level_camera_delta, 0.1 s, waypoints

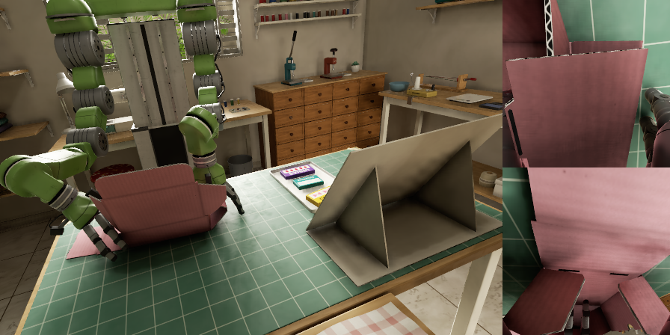R -381 433 613, 52 82 24, -42 1 91, 126, tips 18 -100 127, 18 101 129, -18 103 128, -18 -103 128. L -146 438 680, 1 100 -1, 98 -1 22, 126, tips 18 74 147, 18 -75 146, -18 -74 147, -18 74 147. Base. Camera 453, -4 41 91, 100 9 0

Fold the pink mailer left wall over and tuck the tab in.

R492501531501504499500t500499500i500501499m500499500r500502501 L499516504503500493491t500499500i500508503m500506502r500500500 B500500500
